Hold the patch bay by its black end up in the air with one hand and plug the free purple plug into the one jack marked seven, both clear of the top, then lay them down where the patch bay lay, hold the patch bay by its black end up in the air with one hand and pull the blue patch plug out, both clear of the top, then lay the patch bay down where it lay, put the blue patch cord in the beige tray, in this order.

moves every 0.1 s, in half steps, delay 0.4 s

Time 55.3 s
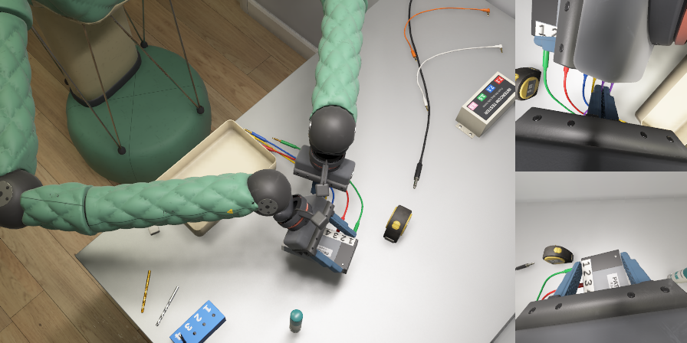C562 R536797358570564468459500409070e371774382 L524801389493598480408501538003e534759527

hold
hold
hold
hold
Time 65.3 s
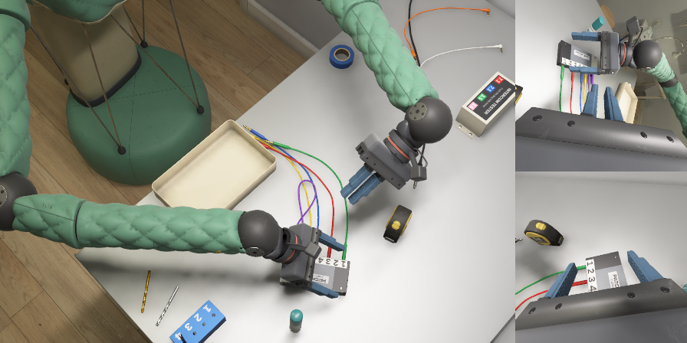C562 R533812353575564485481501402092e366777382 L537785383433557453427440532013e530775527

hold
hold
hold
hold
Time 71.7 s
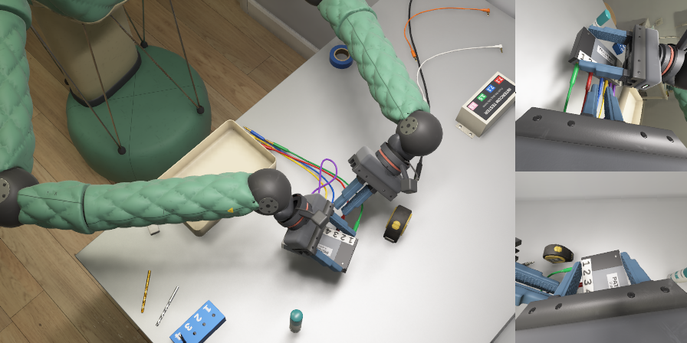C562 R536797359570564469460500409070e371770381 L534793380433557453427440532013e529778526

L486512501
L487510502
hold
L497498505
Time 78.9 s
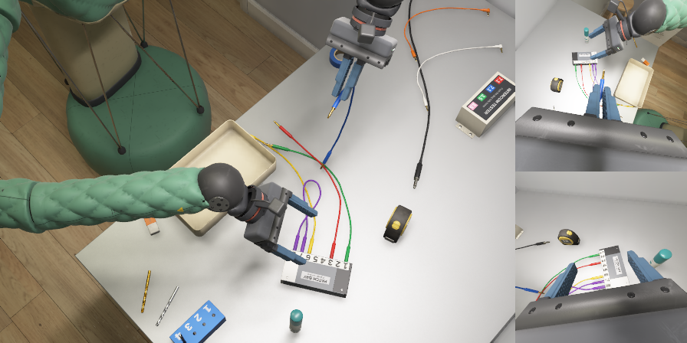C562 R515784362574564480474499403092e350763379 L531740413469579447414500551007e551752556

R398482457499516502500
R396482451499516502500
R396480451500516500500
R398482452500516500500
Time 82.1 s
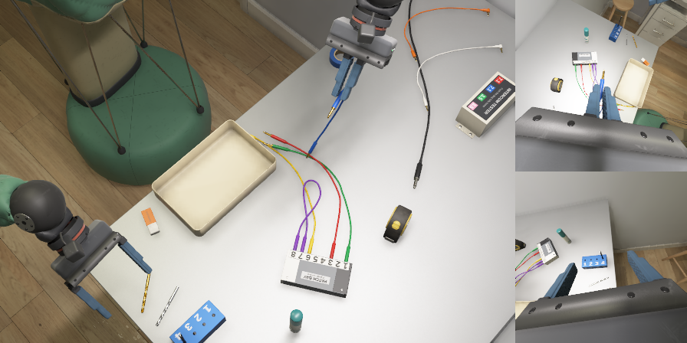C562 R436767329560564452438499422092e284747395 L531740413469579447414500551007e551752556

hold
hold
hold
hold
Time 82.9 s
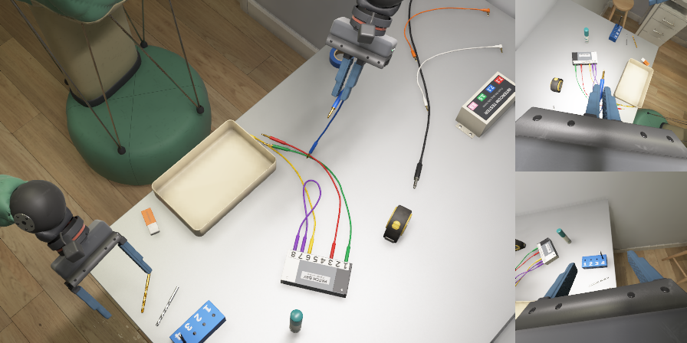C562 R436767329560564452438499422092e284747395 L531740413469579447414500551007e551752556

hold
hold
hold
hold
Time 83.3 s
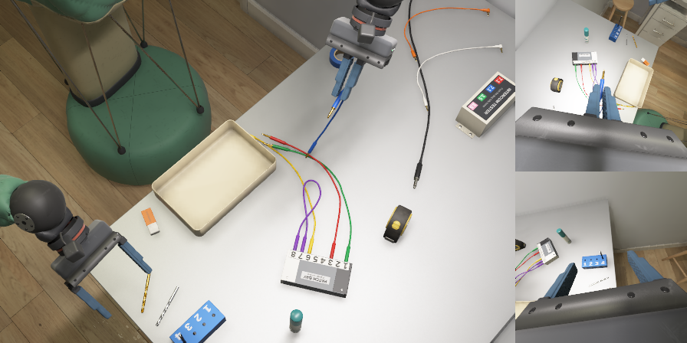C562 R436767329560564452438499422092e284747395 L531740413469579447414500551007e551752556

hold
hold
hold
hold
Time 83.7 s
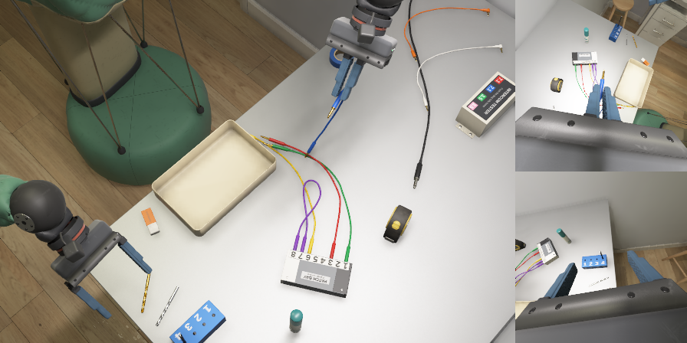C562 R436767329560564452438499422092e284747395 L531740413469579447414500551007e551752556

hold
hold
hold
hold
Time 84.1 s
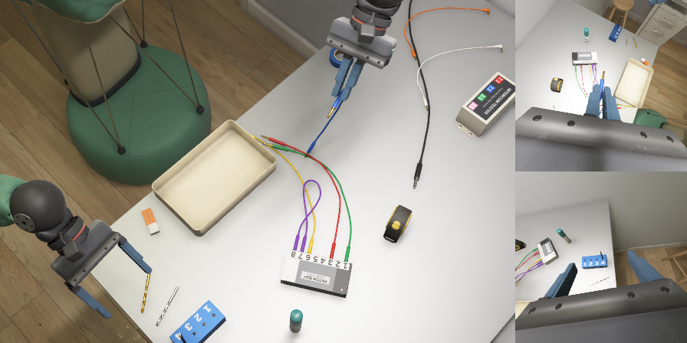C562 R436767329560564452438499422092e284747395 L531740413469579447414500551007e551752556

hold
hold
hold
hold
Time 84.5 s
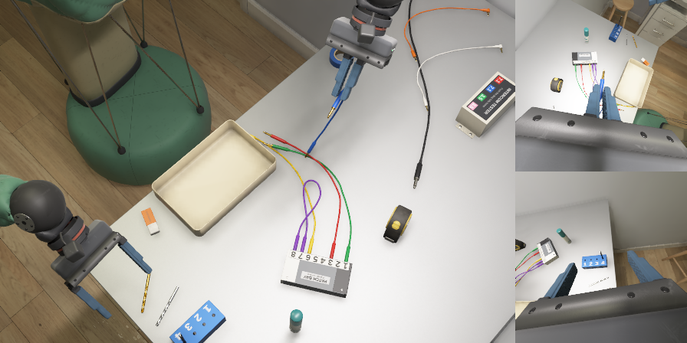C562 R436767329560564452438499422092e284747395 L531740413469579447414500551007e551752556

hold
hold
hold
hold
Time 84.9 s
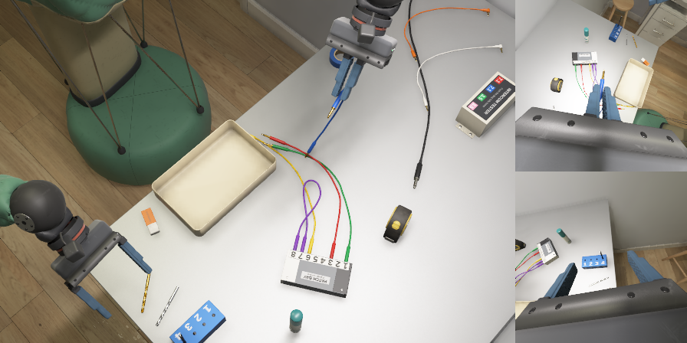C562 R436767329560564452438499422092e284747395 L531740413469579447414500551007e551752556

hold
hold
hold
hold
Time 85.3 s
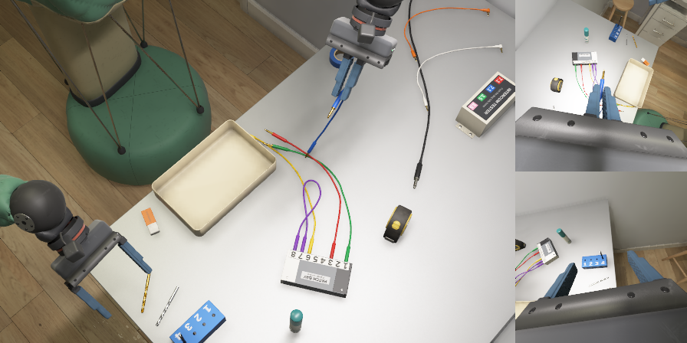C562 R436767329560564452438499422092e284747395 L531740413469579447414500551007e551752556

hold
hold
hold
hold
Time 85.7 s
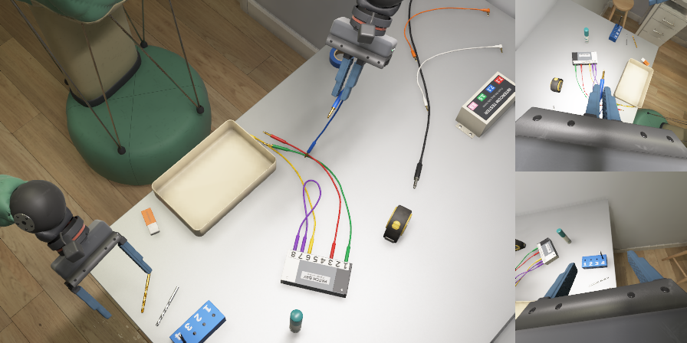C562 R436767329560564452438499422092e284747395 L531740413469579447414500551007e551752556

hold
hold
hold
hold
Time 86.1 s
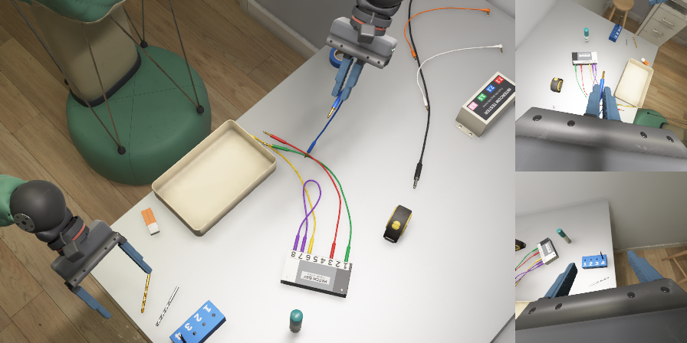C562 R436767329560564452438499422092e284747395 L531740413469579447414500551007e551752556

hold
hold
hold
L485476505497506501500
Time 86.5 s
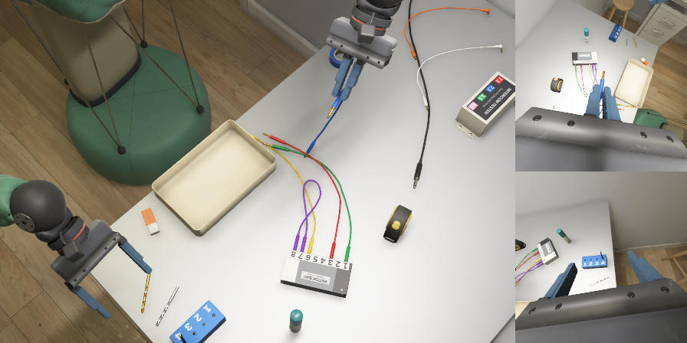C562 R436767329560564452438499422092e284747395 L531740413469579447414500551007e551752556

L470454510496514502500
L454430514496522502500
L443418517496526502500
L431412514495526504500
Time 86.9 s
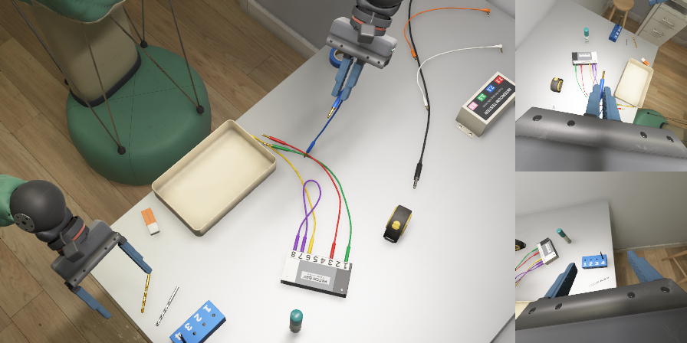C562 R436767329560564452438499422092e284747395 L530738413468578447415500552007e551752555

L420420508495524504500e480470455
L411436500496520502500e476470450
Re510498492 L401454489498516503500e472480446
L395474481
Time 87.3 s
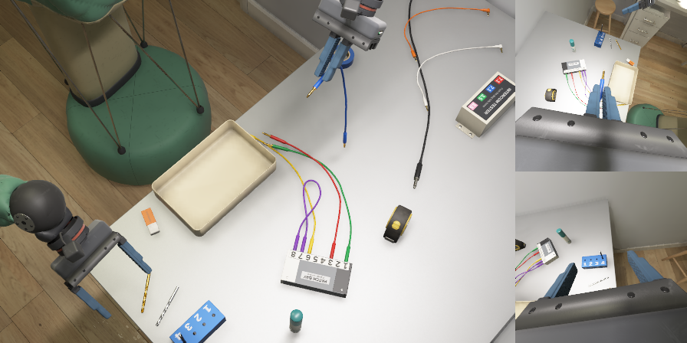C562 R436767329560564452438499422092e284747395 L518723416457576451425500566007e549747550

L393490472499504502500
R501494503 L397496470
L394500471
L397498473
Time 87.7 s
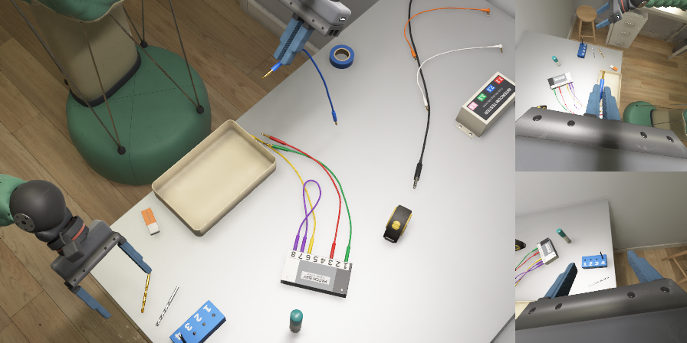C562 R436767329560564452437499422092e283746395 L501713414451575455433500574007e546742544

L394500471
L394500471
L396502472e458490446
L396502472
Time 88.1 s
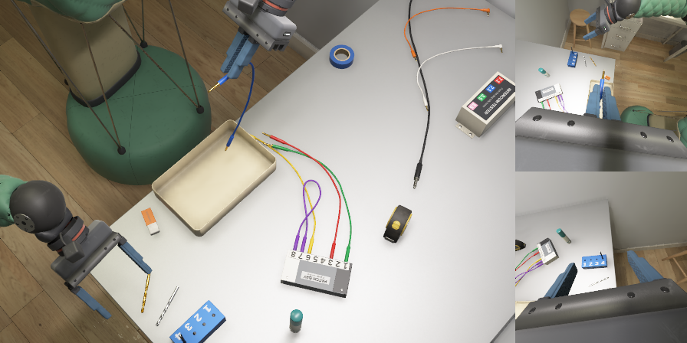C562 R436767329560564452438499422092e284746395 L479714407450574455433500574007e540741534

L402506473
L420522477
L444538485
L467554492
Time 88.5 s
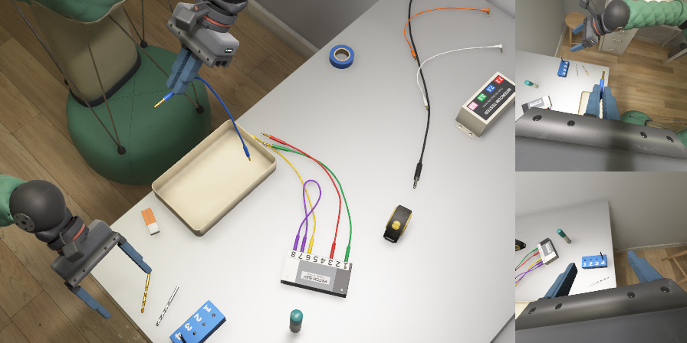C562 R436767329560564452438499422092e284747395 L454715399450575455433500574007e530738521

L485560498
L500564504
L507564511
L517566522501500498500e515544518
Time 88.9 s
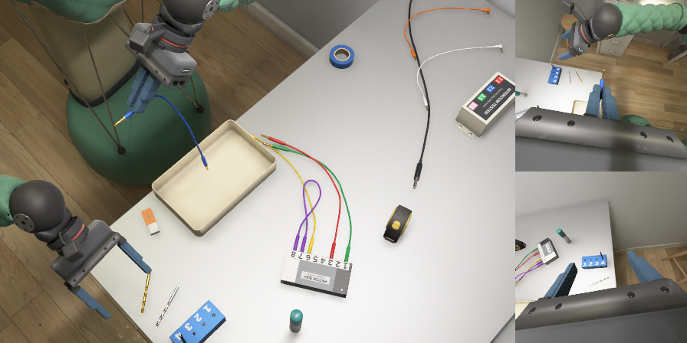C562 R436767329560564452438499422092e284747395 L441721395450574455433500574007e525739516

L528566531502500497500e523542531
L541564541502500497500
L546564547504500498500
L551560550504500498500
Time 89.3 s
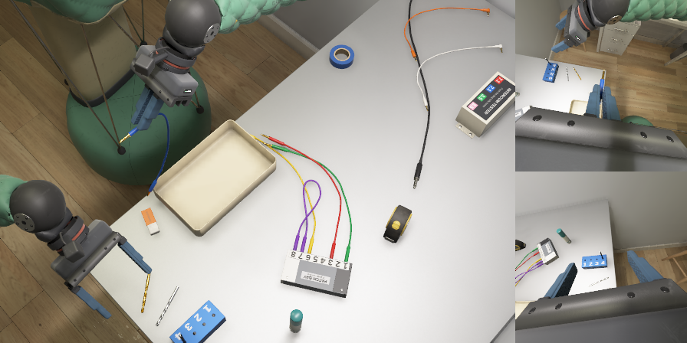C562 R436767329560564452438499422092e284747395 L442737396450575455433500574007e528751518

L550560549504500498500
L546564544503500495500
L543568538503500495500
L541574525505500496500
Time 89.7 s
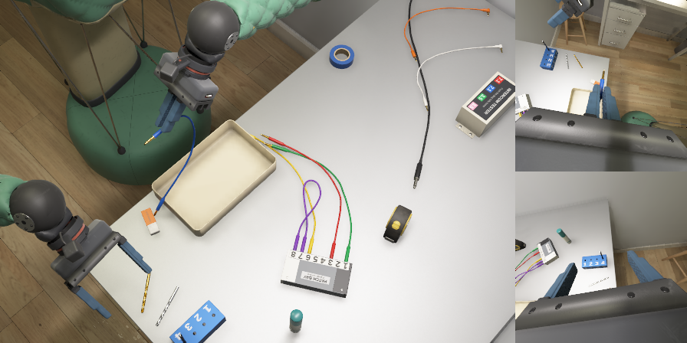C562 R436767329560564452438499422092e284747395 L452751405452576457433500574007e536760529

L537580513505500496500e508536526
L529584499506500494500
L523586488506500494500
L515582479504500493500
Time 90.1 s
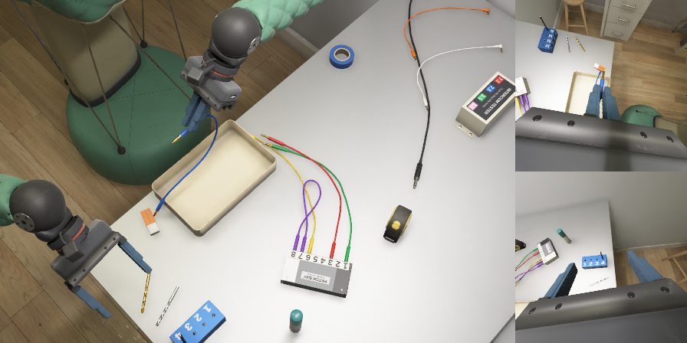C562 R436767329560564452438499422092e284747395 L460764412454578458433501574007e540766537

L511582474503498495500
L506572475502498497500
L505564477502496497500
L501554479501496498500e483520482
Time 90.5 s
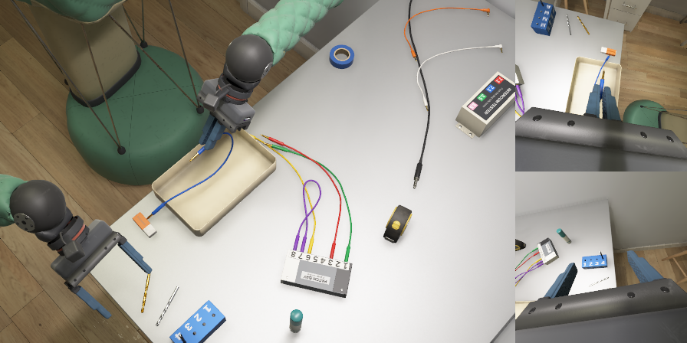C562 R436767329560564452438499422092e284747395 L466782410457582461433500574007e541773541

L498552480501494498500
L496550479501494498500
L495550478498494499500
L495552478498494499500
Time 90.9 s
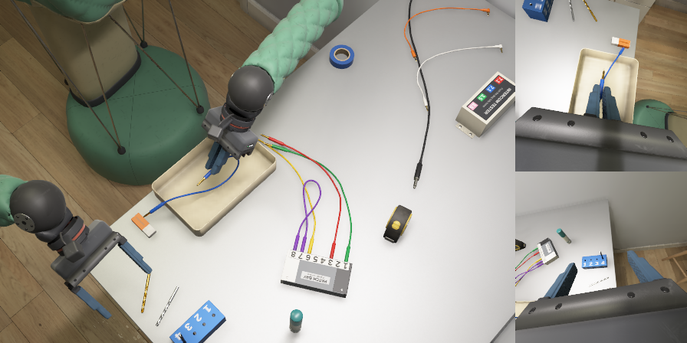C562 R436767329560564452438499422092e284747395 L467798405460583462432500573007e538780539

L495550478500492500500
L496542479500492500500
L496536484
L497522493
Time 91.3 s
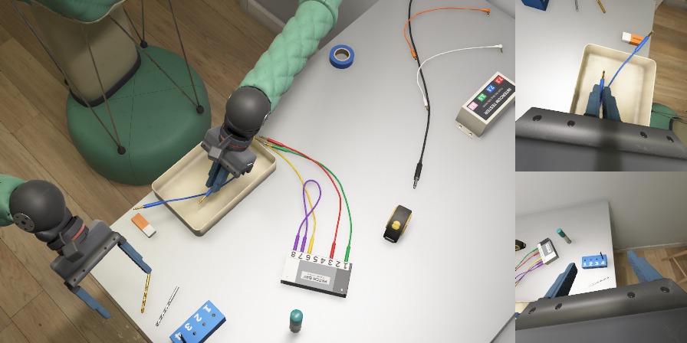C562 R436767329560564452437499422092e284747395 L467809400462584461429500570007e535784537

hold
hold
hold
hold
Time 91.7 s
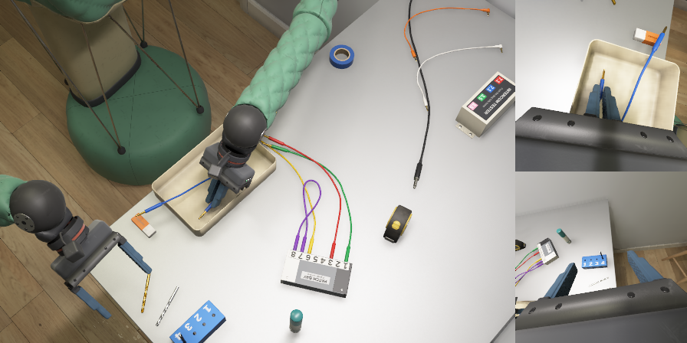C562 R436767329560564452438499422092e284747395 L466818395463584460426500567007e531789535

hold
hold
hold
hold
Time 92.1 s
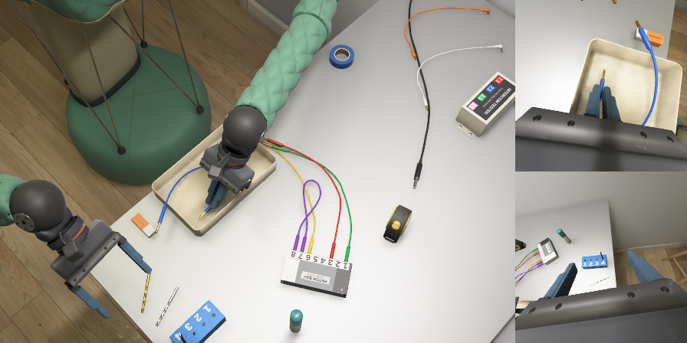C562 R436767329560564452438499422092e284747395 L466819395463584459426500567007e531790535

hold
hold
hold
hold
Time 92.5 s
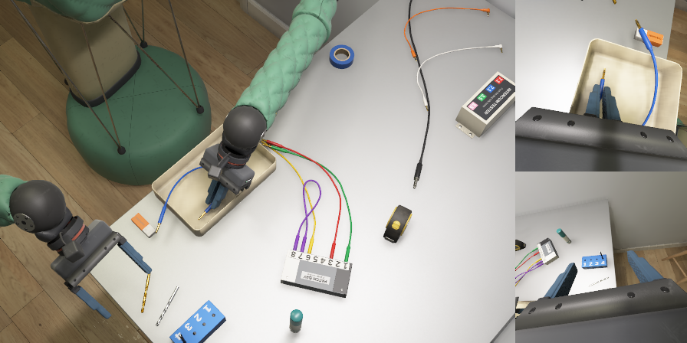C562 R436767329560564452438499422092e284747395 L466819395463584459426500567007e531790535

hold
hold
hold
hold
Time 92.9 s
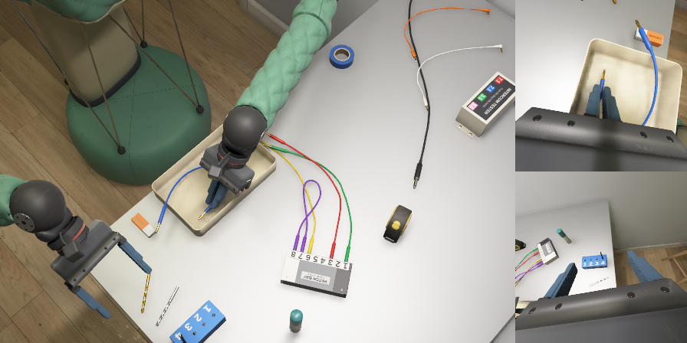C562 R436767329560564452438499422092e284747395 L466819395463584459426500567007e531790535

hold
hold
hold
hold
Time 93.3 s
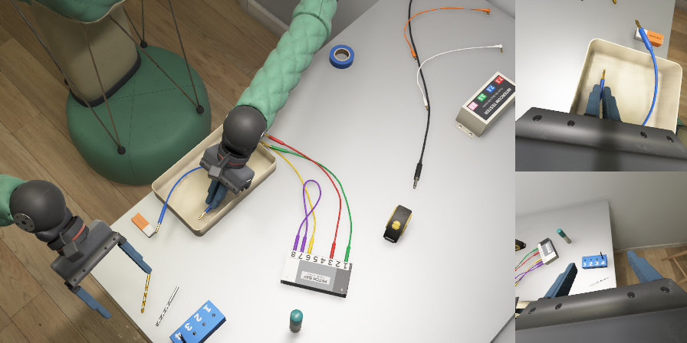C562 R436767329560564452438499422092e284747395 L466819395463584459426500567007e531790535

hold
hold
hold
hold
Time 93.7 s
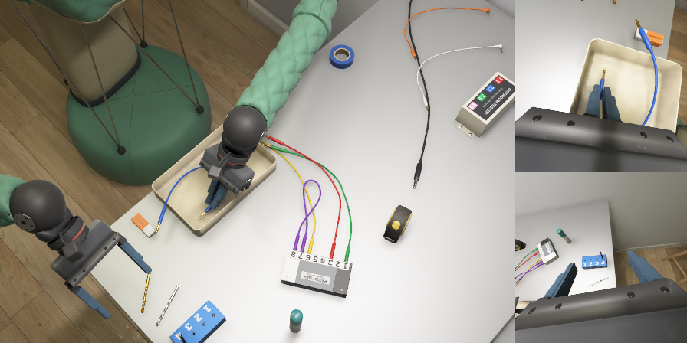C562 R436767329560564452438499422092e284747395 L466819395463584459426500567007e531790535

hold
hold
hold
L502476508e501488494
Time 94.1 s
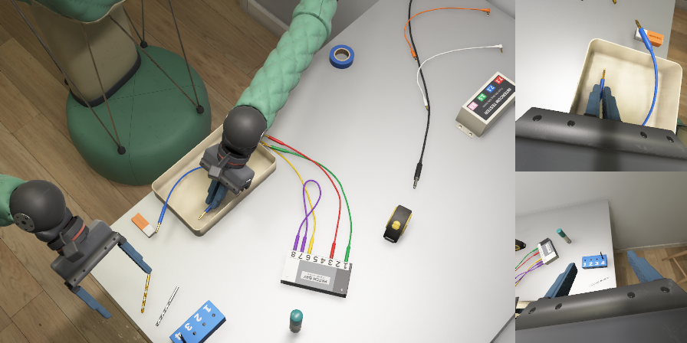C562 R436767329560564452438499422092e284747395 L466819395463584459426500567007e531790535

L504452516499502502500e508478498
L505432522497504501500
L507426527499504502500
L507422527499504502500
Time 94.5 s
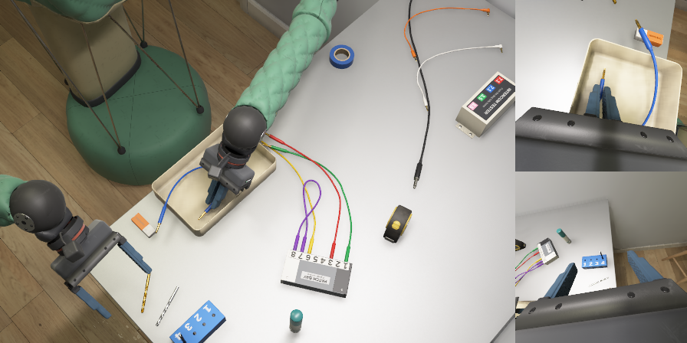C562 R436767329560564452438499422092e284747395 L466819395463584460426500567007e531790535

L507422527498506503500
L506426529e511474505
L509430531499504502500e514472508
L507434530499504502500e512474507
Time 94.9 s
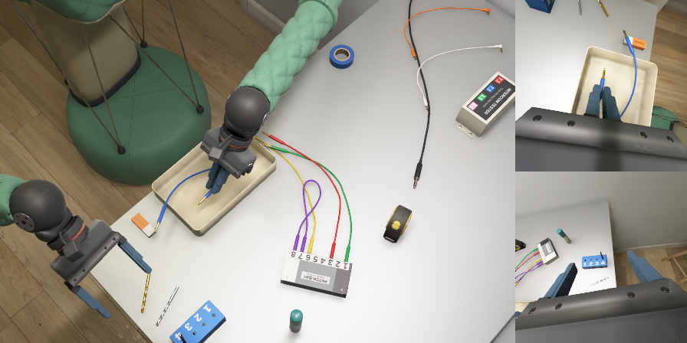C562 R436767329560564452438499422092e284747395 L467803400462583460428500569007e536782537

L506444529498504503500
L506446529
L507448530499502502500
L506446532499502502500
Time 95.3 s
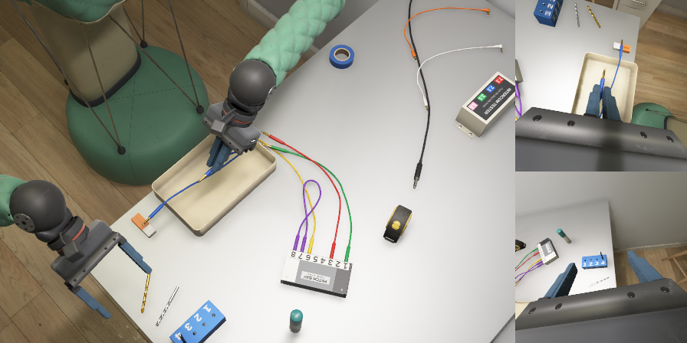C562 R436767329560564452438499422092e284747395 L469790405460582460430500571007e539778540

L505450534499502502500
L508450533497502501500
L508450533496502502500
L507448535
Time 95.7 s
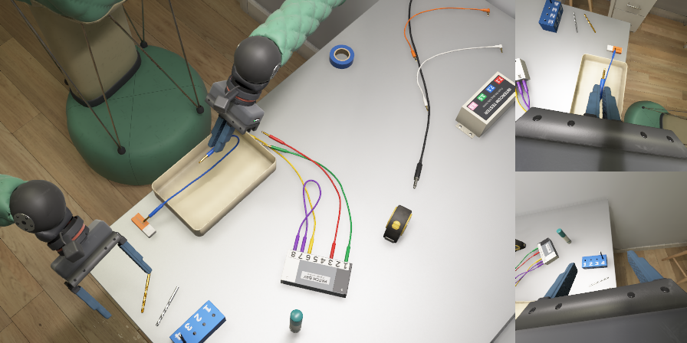C562 R436767329560564452438499422092e284747395 L470779411458581460431500572007e542774543

L508450533499502502500e510480511
L506454529499502502500
L503464525
L502476515
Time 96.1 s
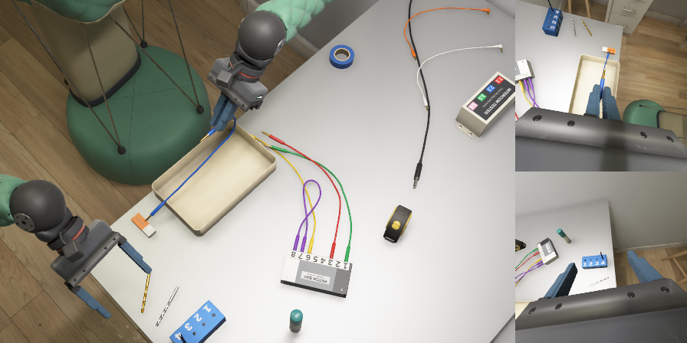C562 R436767329560564452438499422092e284747395 L472770418456580459432500573007e545771547

hold
hold
hold
hold
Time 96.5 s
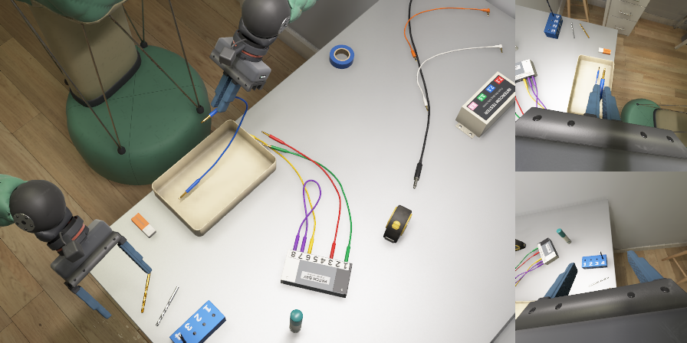C562 R436767329560564452438499422092e284747395 L473761423455579458432500574007e547767551

hold
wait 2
L499498502
hold
hold
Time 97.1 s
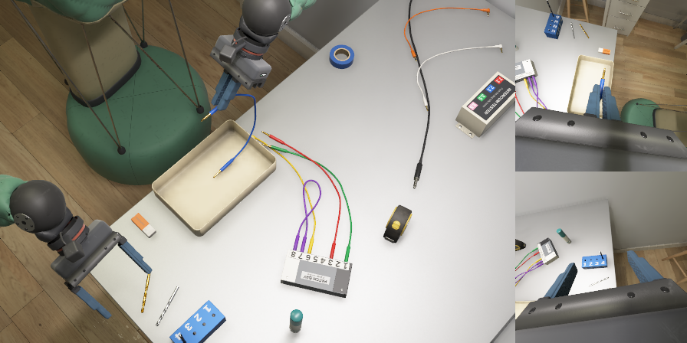C562 R436767329560564452438499422092e284747395 L473761423455579459432500574007e547766551

hold
hold
hold
hold
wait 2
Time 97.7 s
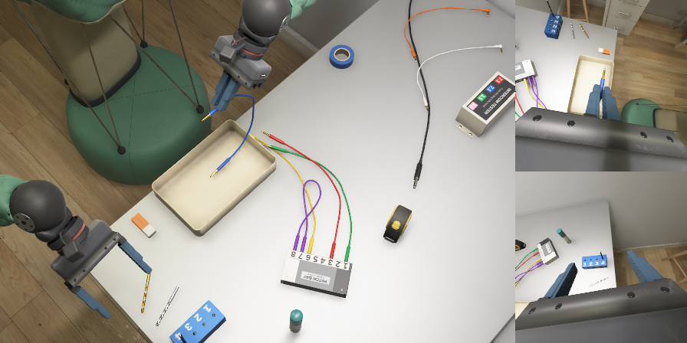C562 R436767329560564452438499422092e284747395 L473761423455579459432500574007e547766551

hold
L500518493
L499542483501500498500
L499562474504500498500
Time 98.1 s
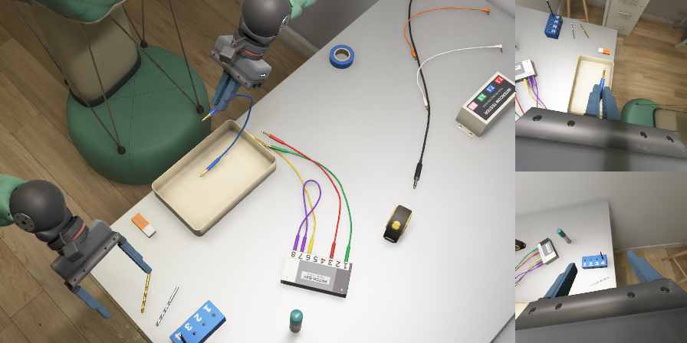C562 R436767329560564452438499422092e284747395 L473761423455579459432500574007e547766551

L499574467505498496500
L497580466503498495500
L497578466503498495500e479528473
L496576467502496497500e480528476
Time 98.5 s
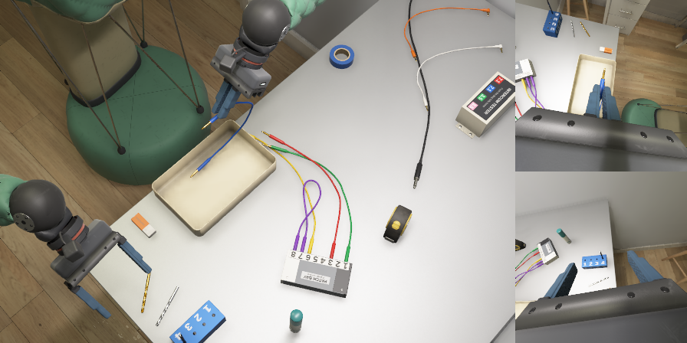C562 R436767329560564452438499422092e284747395 L473767420455580459433500574007e546768550

L495578466502496497500
L493566473502496497500
L492558474
L490550478501496498500
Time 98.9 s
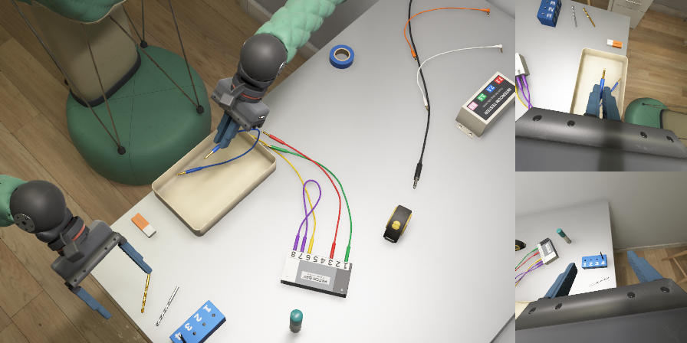C562 R436767329560564452438499422092e284747395 L473784412458582461432500573007e543774546

L490550478
L487546478498496499500
L487546478498496499500
L487548478500496500500e477522477
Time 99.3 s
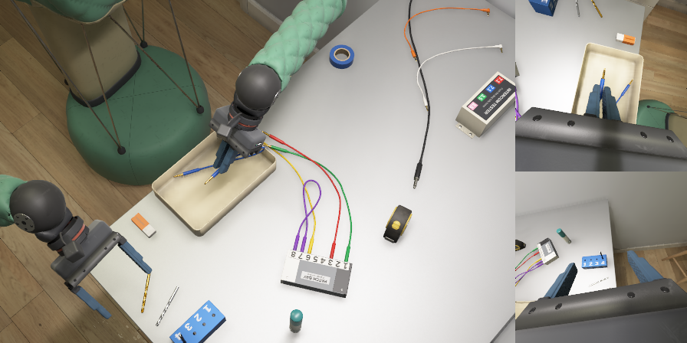C562 R436767329560564452438499422092e284747395 L471800405461584462430499571007e538781541

L487546478500496500500e477520477
L488542481498494499500e477522479
L488536486e477522479
L494518491e483514485
